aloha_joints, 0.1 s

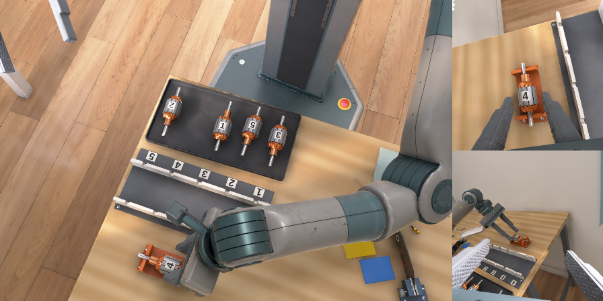R joints 5 44 29 130 -88 76 8, 515 -335 1060, 64 68 -36, 54 -73 -42, 128. L joints 56 17 -49 87 -122 88 -35, 709 15 861, 21 -38 -90, -98 -11 -18, 49. Torso joints 682. Camera 769 143 1719, -33 -16 -93, -43 90 0
[0.985, 0.297, -0.863, 1.514, -2.131, 1.531, -0.605, 0.38, 0.086, 0.769, 0.501, 2.274, -1.534, 1.333, 0.132, 1.00, 0.682]

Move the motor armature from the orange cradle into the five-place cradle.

[0.966, 0.275, -0.883, 1.465, -2.157, 1.482, -0.626, 0.38, 0.086, 0.769, 0.501, 2.275, -1.534, 1.333, 0.133, 1.00, 0.682]
